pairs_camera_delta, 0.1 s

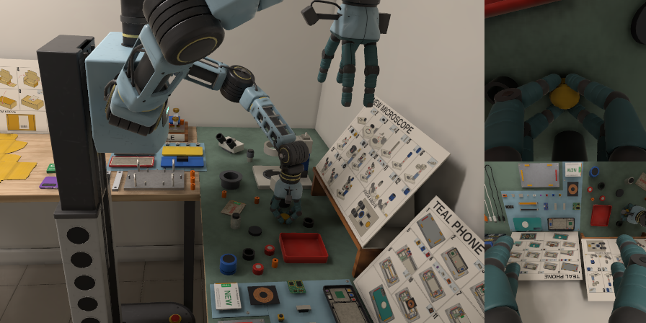R 176 -130 696, -7 89 46, -12 -46 88, 112, tips 19 -66 131, 19 66 131, -19 66 131, -19 -66 131. L 131 172 1251, -7 89 45, -99 -12 8, 4, tips 19 7 129, 19 -13 130, -19 -9 129, -19 10 130. Base. Camera 1530, 7 -89 -46

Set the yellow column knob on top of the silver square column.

R: position x=+0 y=+0 z=+0 rotation rx=-0.1 ry=+0.0 rz=+0.0 | L: position x=+6 y=-28 z=-12 rotation rx=+0.3 ry=-2.7 rz=-1.3 grip=-4 thumb thumb_x=-1 thumb_y=-5 thumb_z=-2 index index_x=+0 index_y=+11 index_z=-5 middle middle_x=+0 middle_y=+9 middle_z=-4 ring ring_x=+0 ring_y=-11 ring_z=-5 | base forward=+0 left=+0 turn_left=+0.0
